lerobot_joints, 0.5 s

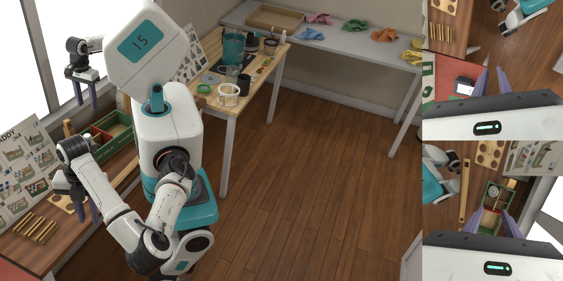R joints 141 76 -111 125 -63 107 -3, 310 -328 293, 0 0 -100, 81 -59 0, 54. L joints 119 68 -80 123 -60 113 -44, 311 291 323, 0 0 -100, -96 28 0, 26. Torso joints 362. Base. Camera 203 1009 1184, -24 -73 -64, -96 26 6
{"right_j1.pos": 141.3, "right_j2.pos": 75.5, "right_j3.pos": -110.7, "right_j4.pos": 124.5, "right_j5.pos": -63.0, "right_j6.pos": 106.9, "right_j7.pos": -3.3, "right_grip.pos": 42, "left_j1.pos": 118.6, "left_j2.pos": 68.1, "left_j3.pos": -80.3, "left_j4.pos": 122.6, "left_j5.pos": -59.8, "left_j6.pos": 113.3, "left_j7.pos": -44.2, "left_grip.pos": 20, "t1.pos": 362.0, "forward.pos": 0.0, "left.pos": 0.0, "turn_left.pos": 0.0}

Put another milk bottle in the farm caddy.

{"right_j1.pos": 141.4, "right_j2.pos": 75.9, "right_j3.pos": -110.7, "right_j4.pos": 124.6, "right_j5.pos": -63.0, "right_j6.pos": 107.1, "right_j7.pos": -3.5, "right_grip.pos": 42, "left_j1.pos": 118.5, "left_j2.pos": 67.9, "left_j3.pos": -80.4, "left_j4.pos": 122.6, "left_j5.pos": -59.8, "left_j6.pos": 113.2, "left_j7.pos": -44.1, "left_grip.pos": 20, "t1.pos": 362.0, "forward.pos": -0.1, "left.pos": 0.0, "turn_left.pos": -14.1}
